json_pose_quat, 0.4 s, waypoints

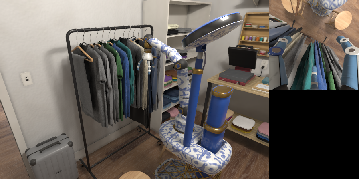R 435 42 1220, 3 1 -100, 4 100 1, 135, tips 0 -75 147, 65 38 147, -65 38 147. Camera -485 1014 1633, 68 -61 -41, -67 -74 -1
{"arm": {"position": [0.435, 0.042, 1.220], "rotation": [0.015, 0.023, 1.000, 0.007], "gripper": 0.135, "thumb": [0.000, -0.075, 0.147], "index": [0.065, 0.038, 0.147], "middle": [-0.065, 0.038, 0.147]}}

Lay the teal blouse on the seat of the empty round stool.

{"arm": {"position": [0.433, 0.048, 1.250], "rotation": [0.098, 0.150, 0.982, 0.058], "gripper": 0.105, "thumb": [0.000, -0.064, 0.147], "index": [0.049, 0.029, 0.147], "middle": [-0.049, 0.029, 0.147]}}
